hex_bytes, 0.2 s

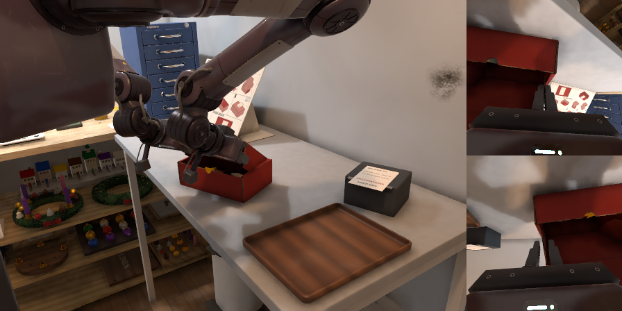R 0 323 813, 47 59 66, -80 -3 59, 17. L -145 340 938, 47 59 66, -83 5 55, 2. Base. Camera 441, -2 36 93, 100 5 0

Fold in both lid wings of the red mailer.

7F575474B805886808D8C800800800800800800FF4800800800
